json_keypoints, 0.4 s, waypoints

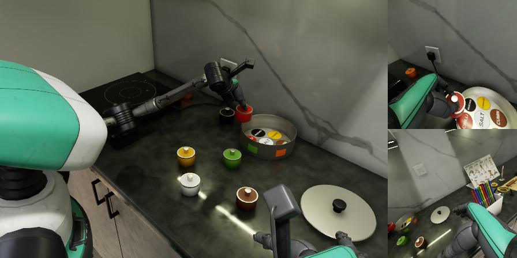R 454 -220 1170, 22 77 -59, 95 -31 -5, 96, tips 15 -12 123, 21 106 124, 4 106 125, -13 107 122, -28 104 102. L 667 386 1013, 50 -15 -85, -29 -96 0, 3, tips 16 -33 125, 16 -59 126, 6 -44 65, -10 -42 58, -22 -41 52. Base. Camera 223 -429 1552, 25 78 -58, 95 -30 1
{"right": {"points": [427.1, -313.1, 1241.4, 398.8, -202.4, 1172.8, 509.0, -238.3, 1167.5], "thumb": [14.9, -12.0, 123.1], "index": [21.1, 105.6, 124.2], "middle": [3.9, 106.3, 125.3], "ring": [-12.5, 106.7, 121.6], "little": [-28.1, 104.4, 102.2]}, "left": {"points": [606.7, 404.1, 1115.1, 663.2, 374.9, 1012.7, 670.0, 397.2, 1012.7], "thumb": [15.8, -33.5, 124.7], "index": [15.6, -59.3, 125.9], "middle": [6.4, -44.3, 64.7], "ring": [-9.7, -41.9, 57.9], "little": [-21.9, -40.7, 52.5]}, "base": [0.0, 0.0, 0.000]}

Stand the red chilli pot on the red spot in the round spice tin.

{"right": {"points": [426.9, -313.2, 1241.3, 398.5, -202.5, 1172.8, 508.7, -238.3, 1167.5]}, "left": {"points": [625.1, 376.6, 1110.2, 680.5, 345.5, 1007.9, 687.5, 364.3, 1008.0], "thumb": [16.2, -40.8, 122.6], "index": [16.7, -51.3, 123.6], "middle": [6.3, -44.3, 64.5], "ring": [-9.7, -42.1, 57.8], "little": [-21.7, -40.7, 52.4]}, "base": [-0.3, 0.0, 0.000]}
